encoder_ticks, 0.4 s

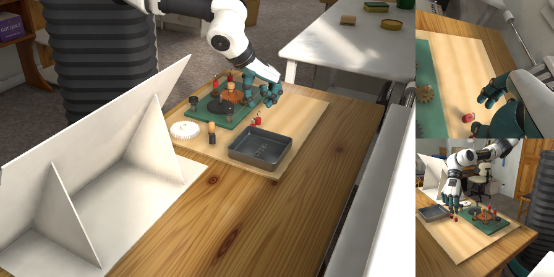R joints 19 42 59 63 -55 -42, 470 -543 74, 0 0 -100, 97 23 0, 28, tips 15 25 124, 24 69 125, 6 68 125, -10 40 63, -22 40 57. Torso joints 417. Base. Camera 305 -1421 550, 3 83 -56, 100 -3 1
2263,2526,2720,2765,1422,1570,28,15,25,124,24,69,125,6,68,125,-10,40,63,-22,40,57,417,0,0,2048

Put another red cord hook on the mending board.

2076,2581,3038,2726,1421,1799,28,16,25,124,24,68,126,6,69,125,-10,40,66,-22,40,58,417,0,0,2048
